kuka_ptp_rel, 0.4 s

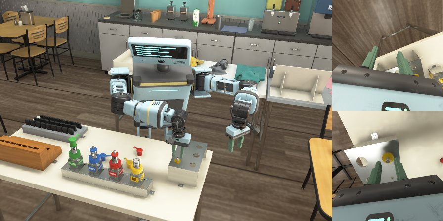R joints 123 3 -96 69 100 -88 88, 545 27 141, 0 0 -100, -40 -92 0, 32. L joints 129 37 -95 70 -81 97 -120, 605 290 212, 0 0 -100, 45 -89 0, 48. Torso joints 426. Base. Camera 1702 -206 1049, -86 13 -49, 13 99 3

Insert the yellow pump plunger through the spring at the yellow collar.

R: PTP_REL {A1 -1.51, A2 -0.06, A3 -1.71, A4 0.20, A5 -0.58, A6 2.17, A7 0.06}
L: PTP_REL {A1 -0.31, A2 -0.04, A3 -0.10, A4 -0.06, A5 -0.04, A6 -0.20, A7 -0.05}
SET_torso({t1 1.6})
